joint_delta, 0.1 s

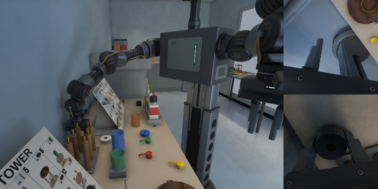R joints 80 5 -128 38 -56 22 -99, 656 -219 21, 0 0 -100, -78 62 0, 52. L joints 134 62 -132 117 -81 16 -36, 423 456 302, 0 0 -100, 10 -100 0, 28. Torso joints 804. Base. Camera 833 529 486, -59 -75 -29, -78 62 -1

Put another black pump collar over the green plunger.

R500500501502500499501485 B500500500
